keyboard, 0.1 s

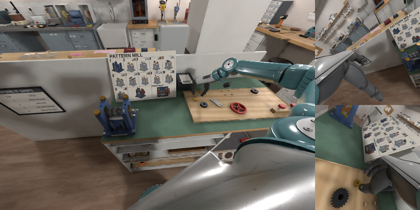R 259 448 506, 0 100 -1, -91 0 42, 35, tips 15 22 125, 24 72 126, 6 72 125. L -376 62 112, 0 100 0, 50 0 -87, 96, tips 15 12 123, 21 -106 124, 4 -106 125. Base. Head -30 48. Camera 1384, 0 74 67, 100 0 0

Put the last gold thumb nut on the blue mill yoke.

R> f4 s1 x1
